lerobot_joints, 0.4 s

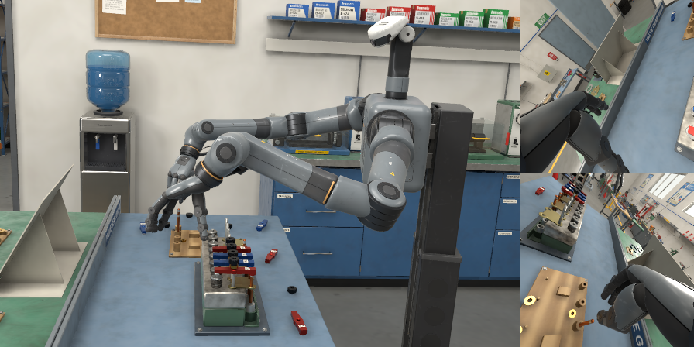R joints 64 37 -55 64 95 -61 -50, 700 -101 160, 8 -2 -100, 24 97 0, 19, tips 17 29 123, 25 65 125, 6 65 125, -13 40 67. L joints 2 66 16 101 67 -72 -14, 542 540 269, 5 16 -99, -96 26 -1, 96, tips 17 13 122, 29 -106 123, 6 -107 125, -18 -107 121. Torso joints 768. Base. Camera 222 1826 719, 11 -97 -23, -99 -13 5
{"right_j1.pos": 63.5, "right_j2.pos": 37.3, "right_j3.pos": -54.8, "right_j4.pos": 63.9, "right_j5.pos": 94.5, "right_j6.pos": -60.5, "right_j7.pos": -49.5, "right_grip.pos": 20, "right_thumb_x.pos": 16.6, "right_thumb_y.pos": 29.4, "right_thumb_z.pos": 123.3, "right_index_x.pos": 25.2, "right_index_y.pos": 65.1, "right_index_z.pos": 124.7, "right_middle_x.pos": 5.6, "right_middle_y.pos": 64.8, "right_middle_z.pos": 124.9, "right_ring_x.pos": -13.1, "right_ring_y.pos": 40.4, "right_ring_z.pos": 66.6, "left_j1.pos": 2.0, "left_j2.pos": 66.1, "left_j3.pos": 15.5, "left_j4.pos": 101.1, "left_j5.pos": 67.1, "left_j6.pos": -72.0, "left_j7.pos": -13.8, "left_grip.pos": 100, "left_thumb_x.pos": 16.9, "left_thumb_y.pos": 12.6, "left_thumb_z.pos": 122.0, "left_index_x.pos": 29.1, "left_index_y.pos": -106.0, "left_index_z.pos": 123.5, "left_middle_x.pos": 5.6, "left_middle_y.pos": -106.9, "left_middle_z.pos": 124.6, "left_ring_x.pos": -18.0, "left_ring_y.pos": -107.0, "left_ring_z.pos": 121.0, "t1.pos": 767.7, "forward.pos": 0.0, "left.pos": 0.0, "turn_left.pos": 0.0}

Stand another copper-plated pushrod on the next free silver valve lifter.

{"right_j1.pos": 62.2, "right_j2.pos": 34.5, "right_j3.pos": -54.5, "right_j4.pos": 57.6, "right_j5.pos": 93.5, "right_j6.pos": -57.9, "right_j7.pos": -52.7, "right_grip.pos": 20, "right_thumb_x.pos": 16.7, "right_thumb_y.pos": 29.2, "right_thumb_z.pos": 123.3, "right_index_x.pos": 25.6, "right_index_y.pos": 65.0, "right_index_z.pos": 124.8, "right_middle_x.pos": 5.6, "right_middle_y.pos": 64.6, "right_middle_z.pos": 124.8, "right_ring_x.pos": -13.3, "right_ring_y.pos": 40.3, "right_ring_z.pos": 66.3, "left_j1.pos": 2.0, "left_j2.pos": 66.1, "left_j3.pos": 15.5, "left_j4.pos": 101.1, "left_j5.pos": 67.1, "left_j6.pos": -72.0, "left_j7.pos": -13.8, "left_grip.pos": 100, "left_thumb_x.pos": 16.8, "left_thumb_y.pos": 12.6, "left_thumb_z.pos": 122.0, "left_index_x.pos": 29.1, "left_index_y.pos": -106.0, "left_index_z.pos": 123.5, "left_middle_x.pos": 5.6, "left_middle_y.pos": -106.9, "left_middle_z.pos": 124.6, "left_ring_x.pos": -18.0, "left_ring_y.pos": -107.0, "left_ring_z.pos": 121.0, "t1.pos": 767.7, "forward.pos": 0.0, "left.pos": 0.0, "turn_left.pos": 0.0}
